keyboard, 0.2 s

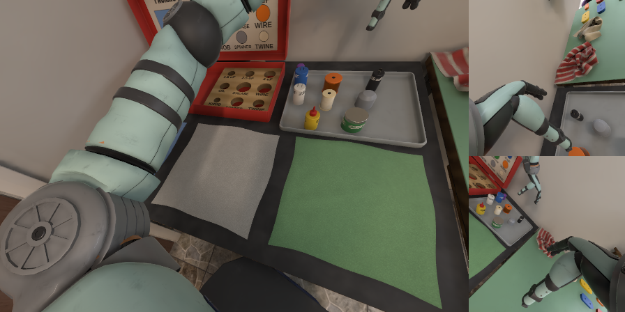R 354 112 50, 0 100 0, 34 0 94, 81, tips 13 -10 103, 18 89 104, 3 90 105. L 262 199 407, 2 100 -5, -88 -1 -48, 81, tips 13 10 103, 18 -89 104, 3 -90 105. Base. Head 38 42. Camera 384, -17 83 54, 98 20 0

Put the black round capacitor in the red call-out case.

L> d8 r4 s5 i2 j1
